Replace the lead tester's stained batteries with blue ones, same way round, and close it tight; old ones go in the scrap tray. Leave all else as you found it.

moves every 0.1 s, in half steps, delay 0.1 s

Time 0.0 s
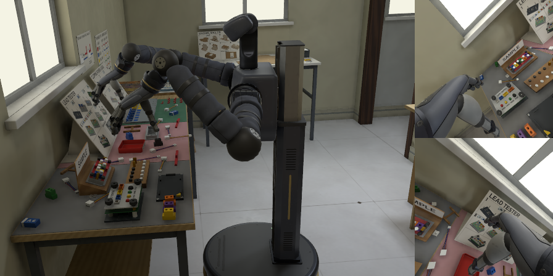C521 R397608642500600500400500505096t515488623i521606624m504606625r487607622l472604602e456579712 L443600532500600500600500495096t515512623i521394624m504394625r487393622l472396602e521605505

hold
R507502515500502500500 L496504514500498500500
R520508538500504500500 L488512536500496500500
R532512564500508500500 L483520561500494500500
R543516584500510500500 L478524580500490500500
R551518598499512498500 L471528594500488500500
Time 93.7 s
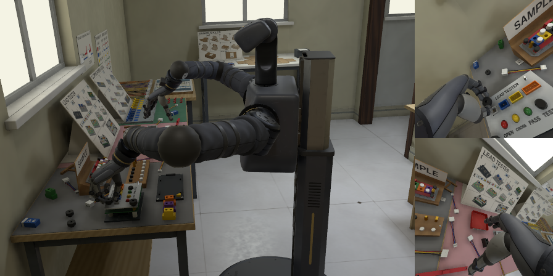C521 R444626644500600499408500540096t515488623i521606624m504606625r487607622l472604602e510592701 L418652521500600500600500506018t515470624i524436625m506437624r490460563l479461557e482584453

Lr500500497l501499498
L500500500500474500500t501493498r500500497l500500498
L500500500500430500500
L497500500500400500500m500502500r500499498l500499498
L497500500500392500500
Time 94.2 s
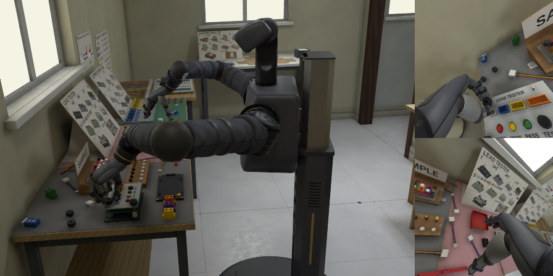C521 R444626643500600500408500540096t515488623i521606624m504606625r487607622l472604602e510592701 L418652521500600500592500540018t514470624i524437625m506438624r490460559l479461553e477583457

L498500501500390500500t503490498i499505499r499499498e435490584
L500500500499388498500t503489497m500502499r499499499l500499499
L500500500499388498500t504488497i499505498r500499499e452496578
L499500498499390498500r500499499l500499499e465490570
L499500498499390498500r500499499
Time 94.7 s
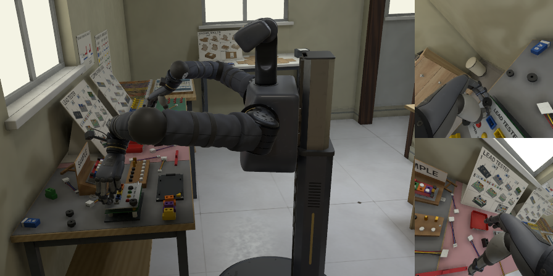C521 R444626644500600499408500540096t515488623i521606624m504606625r487607622l472604602e510592701 L418652521500600500512500599017t513470624i523438625m506438624r490458557l478459552e461581478

L499500498500388500500r500499499
L499500498500388500500
L497500497502390499500
L497500497502390499500
L500500497500388500500
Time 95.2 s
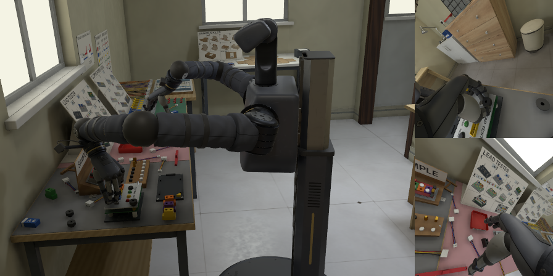C521 R444626644500600499408500540096t515488623i521606624m504606625r487607622l472604602e510592701 L418652521500600500427500569017t514469624i523437625m506438624r490457556l478458551e455586488

L500500497500388500500
L499500496503388500500t505490497i499506498
L499500496503388500500
L500500497501390502500e537502431
L500500497501390502500
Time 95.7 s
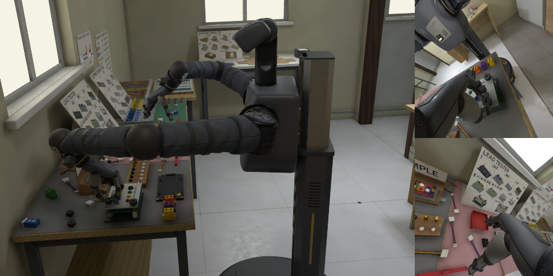C521 R444626644500600499408500540096t515488623i521606624m504606625r487607622l472604602e510592701 L418652521500600499404500471017t514469624i523437625m506438624r490457556l478458551e459591479

L502500496503388500500
L502500496503388500500
L500500497501388502500e578488421
L502500499501392502500
L502500499503398500500
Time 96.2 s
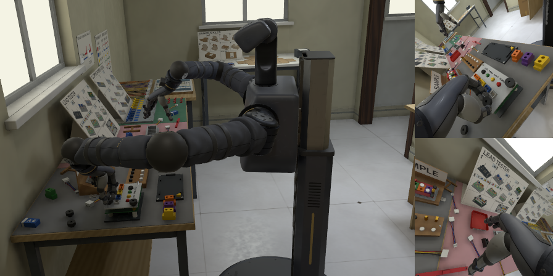C521 R444626644500600499408500540096t515488623i521606624m504606625r487607622l472604602e510592701 L418652521500600498486498401017t516469624i523436625m506438624r490457556l478458551e474589458

L502498499504414502500
L503490500503452503500
L503486500501484502500
L500492500t502491498i499508498m500501500
Lt501494499i499506499m500500501
